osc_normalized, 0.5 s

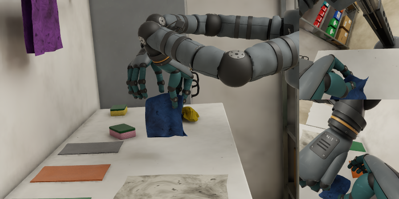R 517 73 201, -15 9 -98, 52 85 0, 70, tips 15 4 124, 21 89 125, 4 89 125, -13 90 122, -27 92 108. L 442 103 168, 14 -5 -99, 71 70 7, 1, tips 16 -35 124, 21 -50 126, 8 -50 125, -13 -47 122, -27 -48 109. Camera 380 1201 401, 13 -97 -19, -99 -11 -8

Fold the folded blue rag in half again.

[-0.011, 0.021, -0.229, 0.009, -0.008, 0.014, -0.46, 0.000, 0.000, 0.000, 0.000, 0.000, 0.000, 0.000, 0.000, 0.000, 0.000, 0.000, 0.000, 0.000, 0.000, 0.000, 0.000, 0.000, 0.000, 0.000, 0.000, 0.000, 1.00, 0.000, 0.000, 0.000, 0.000, 0.000, 0.000, 0.000, 0.000, 0.000, 0.000, 0.000, 0.000, 0.000, 0.000, 0.000]
